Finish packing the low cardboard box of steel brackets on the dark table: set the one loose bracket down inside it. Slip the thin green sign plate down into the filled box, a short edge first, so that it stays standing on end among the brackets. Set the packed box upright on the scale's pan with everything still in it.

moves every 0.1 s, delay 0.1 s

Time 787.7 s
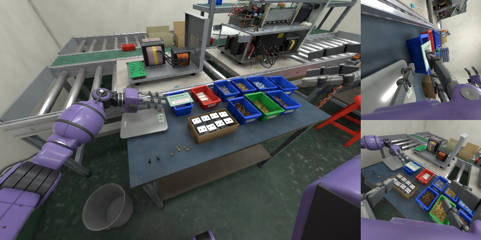C548 R587541340431547556563500578128e631577252 L470600377588534533532406512036e407581273

hold
L507499503
L514499506
L518500507
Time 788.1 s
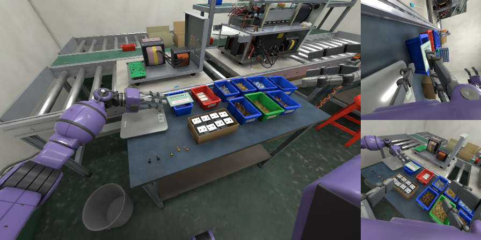C548 R587541340431547556563500578128e631577252 L473600379588534533532406512036e409581275

L519501507
L516502506
L513501505
L507500502
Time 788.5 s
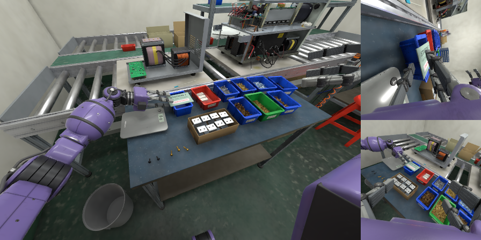C548 R587541340431547556563500578128e631577252 L480600381588534533532406512036e413581278

hold
hold
L500500500500500500464
hold
hold
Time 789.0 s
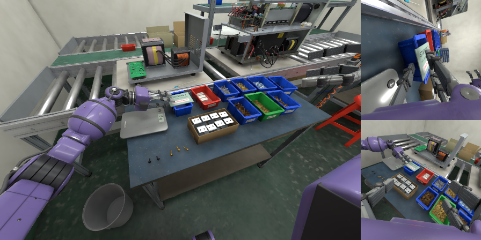C548 R587541340431547556563500578128e631577252 L481600381588534533532406512036e413581278

hold
hold
hold
hold
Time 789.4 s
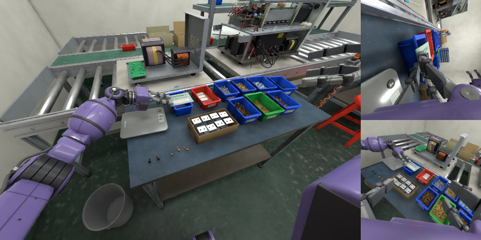C548 R587541340431547556563500578128e631577252 L481600382588534533532406511006e413581278

hold
hold
hold
L500494500
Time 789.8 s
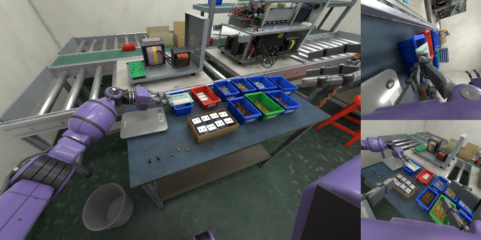C548 R587541340431547556563500578128e631577252 L481600381589533533531406511006e413581278

L500484501
L499469501
L499459500499501502500
L502455499501504504500
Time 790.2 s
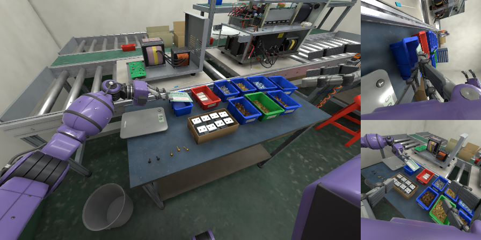C548 R587541340431547556563501578128e631577252 L481588382588535532533406512002e410575279

L507459497503508507500
L510472497505511509500
L511484496506512510500
L513489496505513511500
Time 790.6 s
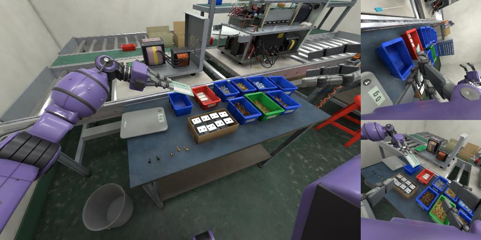C548 R587541340431547556563501578128e631577252 L485575380587544522546411500002e411564286

L514489495505513512500
L515489495506513512500
L516490494506513512500
L516490494505512512500
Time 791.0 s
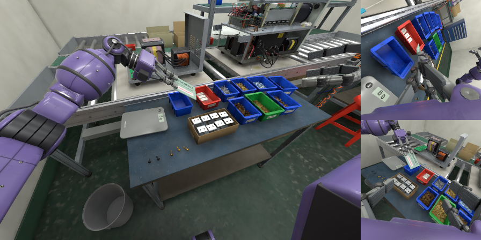C548 R587541340431547556563500578128e631577252 L492570378580559509559422482002e418553294

L517490493505512511500
L518490492505513511500
L519490492506513512500
L520490491506513512500
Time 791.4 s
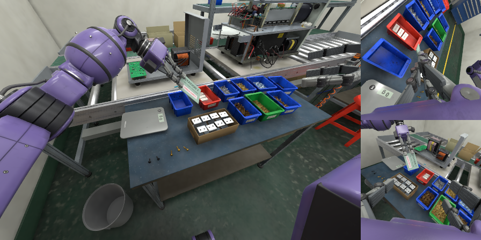C548 R587541340431547556563500578128e631577252 L499566375569572499567435464002e426543299

L521491490505513512500
L521491490505513511500
L521492490506513511500
L522492488506512512500
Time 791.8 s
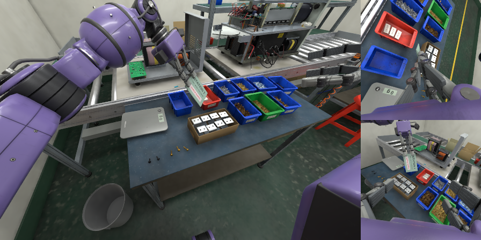C548 R587541340431547556563500578128e631577252 L509562370555584493568451445002e437533303

L523492487505512512500
L523493486505513511500
L523494486505513511500
L523495486506513511500
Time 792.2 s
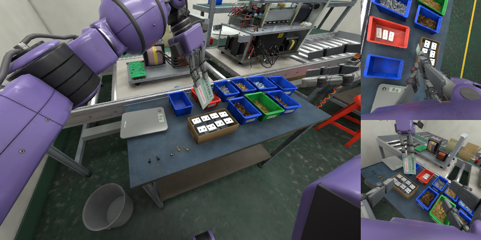C548 R587541340431547556563500578128e631577252 L519559365537592491563468429002e448525305

L523495485506513512500
L524496483505513512500
L524496482505512511500
L523497482505512511500
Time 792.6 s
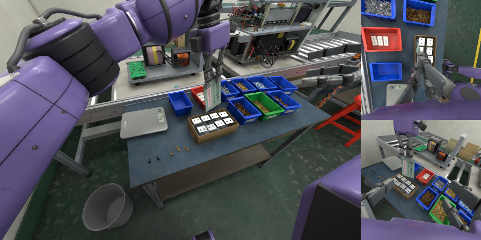C548 R587541340431547556563501578128e631577252 L530557357518598494552485416002e460519305

L523499482505513511500
L521507483505512510500
L518514485504509508500
L510518492502505505500
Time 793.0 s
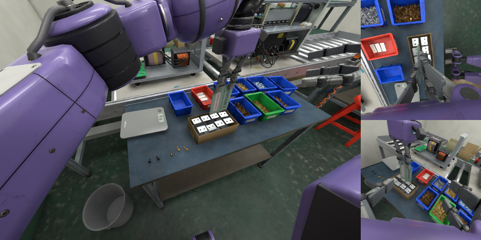C548 R587541340431547556563500578128e631577252 L539560350502600499538499408002e470516303

L504517497501502502500
L500511499
hold
hold
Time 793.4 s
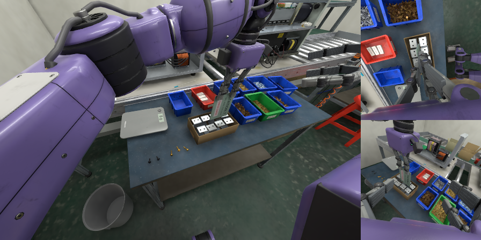C548 R587541339431547556563500578128e631577252 L540565349500600500536500407002e471519304

hold
L500505501
L499511502
L499515502
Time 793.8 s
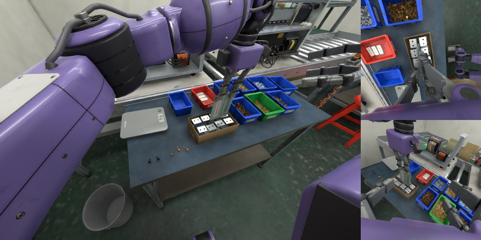C548 R587541340431547556563501578128e631577252 L540567350500600500536500407002e470520304

L500515501
L501519499
L500522499500500501500
L500524500
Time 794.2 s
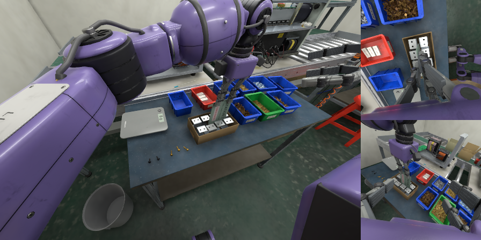C548 R587541340431547556563500578128e631577252 L540576350499600500536500407002e470525304

L500522501
L500515500
L500508500500500500520
L500503500
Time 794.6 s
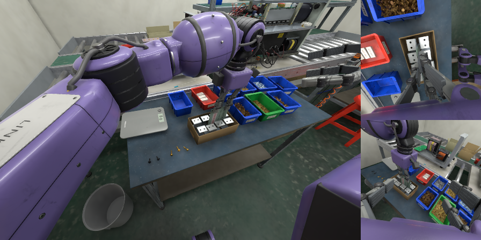C548 R587541340431547556563500578128e631577252 L540583350499600500536500407002e470528304

hold
L500500500
hold
hold
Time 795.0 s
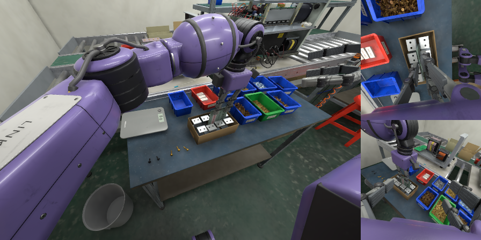C548 R587541340431547556563500578128e631577252 L540583350499600500536500407026e470528304

hold
hold
hold
L499501500501500497540
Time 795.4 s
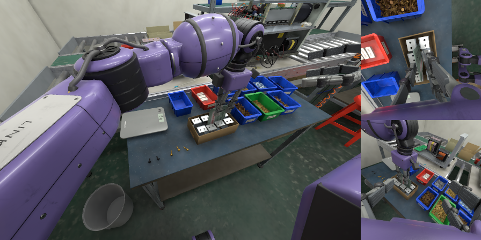C548 R587541340431547556563500578128e631577252 L540583350499600500536500407026e470528304

L499503499502500495540
L498505499503500492540
L498506500504500489540
L497506499504500487540
